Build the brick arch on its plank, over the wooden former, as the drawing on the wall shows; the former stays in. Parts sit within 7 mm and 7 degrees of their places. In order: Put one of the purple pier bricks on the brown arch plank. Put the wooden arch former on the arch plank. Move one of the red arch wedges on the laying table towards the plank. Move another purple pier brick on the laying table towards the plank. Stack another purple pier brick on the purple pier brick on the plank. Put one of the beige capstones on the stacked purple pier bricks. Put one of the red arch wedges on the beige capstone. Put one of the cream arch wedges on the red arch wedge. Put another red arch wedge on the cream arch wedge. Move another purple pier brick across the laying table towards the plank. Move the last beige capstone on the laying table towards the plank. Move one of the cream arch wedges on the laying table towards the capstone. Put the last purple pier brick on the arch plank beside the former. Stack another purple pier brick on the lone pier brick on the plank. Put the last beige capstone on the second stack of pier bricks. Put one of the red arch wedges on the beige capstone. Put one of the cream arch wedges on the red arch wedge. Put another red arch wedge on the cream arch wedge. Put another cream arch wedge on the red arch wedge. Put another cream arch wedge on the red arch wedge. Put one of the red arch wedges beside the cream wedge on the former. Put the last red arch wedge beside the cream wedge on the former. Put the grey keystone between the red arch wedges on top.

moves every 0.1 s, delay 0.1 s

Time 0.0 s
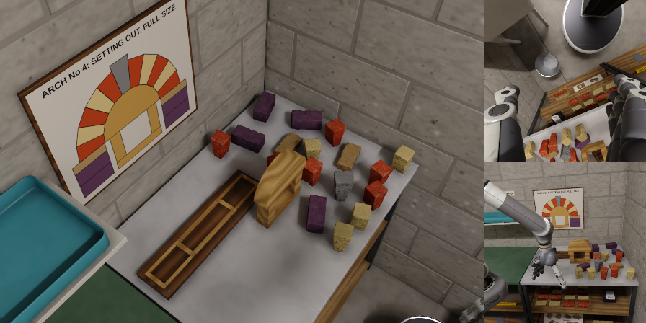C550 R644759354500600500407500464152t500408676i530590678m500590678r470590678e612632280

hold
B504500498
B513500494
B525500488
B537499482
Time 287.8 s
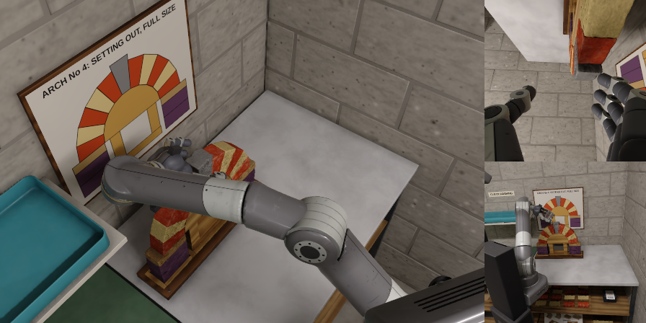C550 R476734440547561564420499560103t500436676i530563679m500562678r470563678e539683364

R546497482
R545498484
R541499486
R532500489499501499500
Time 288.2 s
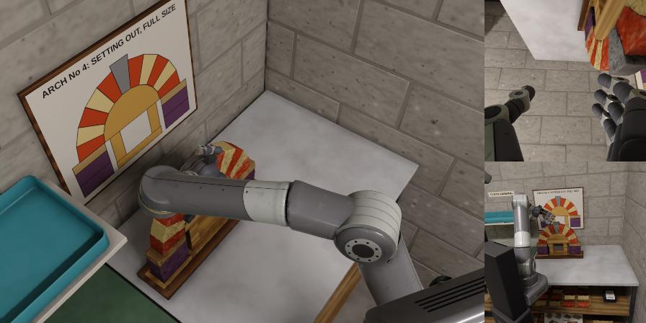C550 R496733432547560564420499560104t500435676i530563679m500562678r470563678e557672356

R524500492
R514500495
hold
R501500500
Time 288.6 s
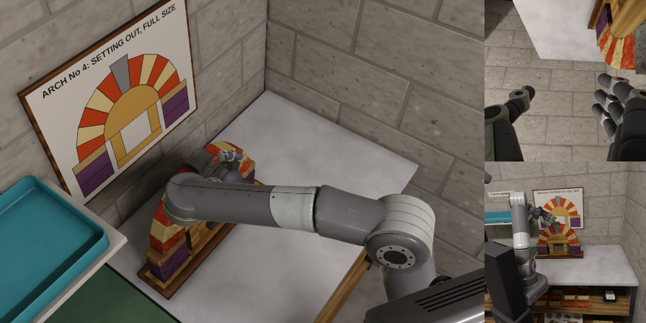C550 R505732429548560564420500560104t500435676i530563679m500562678r470563678e563670353

hold
hold
hold
hold
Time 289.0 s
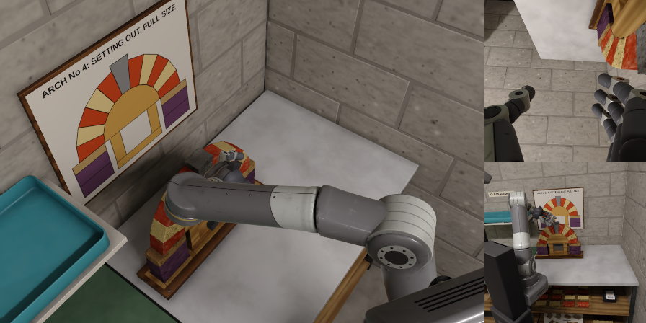C550 R505733429548561564420500560104t500435676i530563679m500562678r470563678e563670353

hold
hold
hold
hold
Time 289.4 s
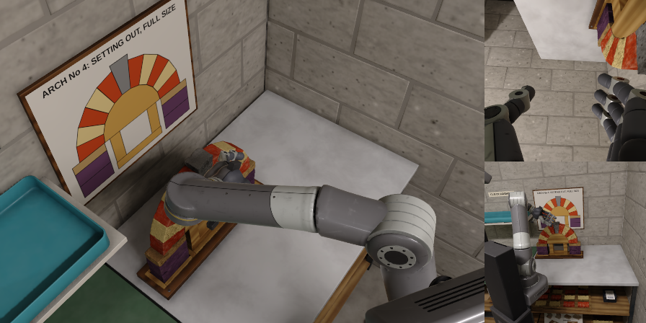C550 R505733429548561564420500560104t500435676i530563679m500562678r470563678e563670353

hold
hold
hold
hold
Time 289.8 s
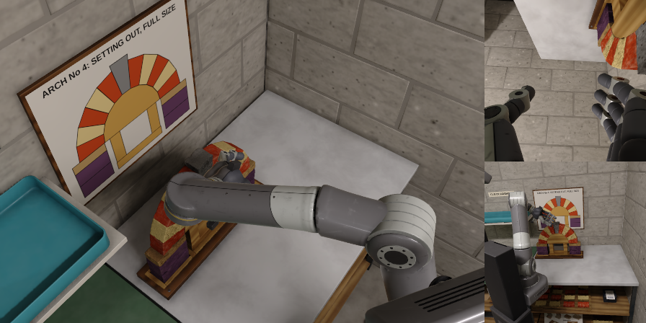C550 R505733429548561564420500560104t500435676i530563679m500562678r470563678e563670353

done
